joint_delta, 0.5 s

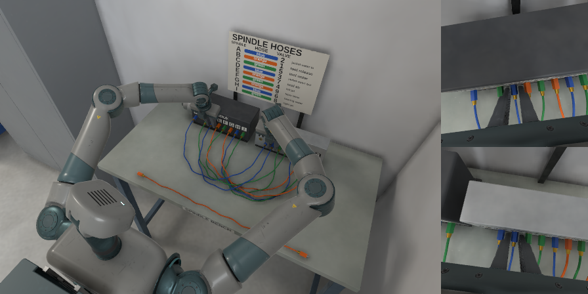R joints 112 35 -106 82 -87 76 -131, 770 -245 63, 33 -1 -94, -4 -100 0, 19. L joints 117 13 -117 73 105 -67 54, 780 63 63, 34 -1 -94, -3 -100 0, 19. Torso joints 510. Base. Camera -85 -398 1006, 60 29 -75, 43 -90 0

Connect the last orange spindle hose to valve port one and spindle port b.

R563554494593506566652500 L573528488592521455664500
